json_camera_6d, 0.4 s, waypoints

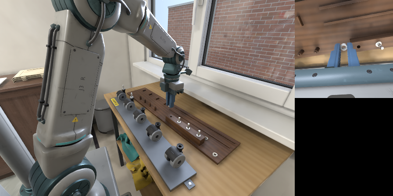R 107 28 635, 3 88 47, 49 40 -78, 13. Camera 407, -3 -88 -47
{"arm": {"position": [0.107, 0.028, 0.635], "rotation": [0.874, -0.247, 0.419, 0.486, 0.398, -0.778], "gripper": 0.013}}

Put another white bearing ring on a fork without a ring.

{"arm": {"position": [0.023, 0.013, 0.605], "rotation": [0.873, -0.245, 0.422, 0.487, 0.396, -0.779], "gripper": 0.000}}
